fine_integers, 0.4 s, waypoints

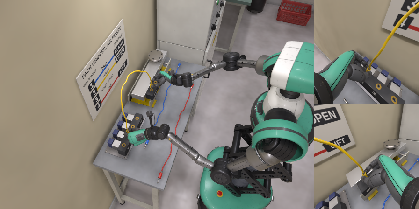R 664 -69 172, 65 41 -63, 58 -82 6, 3, tips 16 33 124, 16 58 126, 6 45 63, -10 43 56, -22 42 51. L 685 235 111, 63 -41 -66, -58 -82 -4, 2, tips 16 -35 124, 15 -60 126, 6 -45 63, -10 -43 56, -22 -42 51. Base. Camera 324 770 1188, 21 -56 -80, -94 -34 -1
66364,-6857,17234,-25282,-8426,-12291,306,1612,3333,12404,1567,5791,12626,643,4488,6263,-972,4319,5562,-2185,4197,5060,68530,23452,11106,25502,-8349,11749,239,1578,-3508,12425,1550,-5965,12594,649,-4529,6288,-1000,-4291,5579,-2185,-4196,5091,0,0,0

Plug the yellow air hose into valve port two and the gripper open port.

66356,-6856,17283,-25274,-8425,-12303,0,1715,4688,11959,1820,4386,12111,639,4493,6261,-982,4343,5550,-2151,4198,5056,68522,23438,10968,25469,-8290,11713,45,1613,-4808,11974,1735,-4612,12147,646,-4536,6288,-1016,-4319,5562,-2149,-4195,5089,39,30,-10
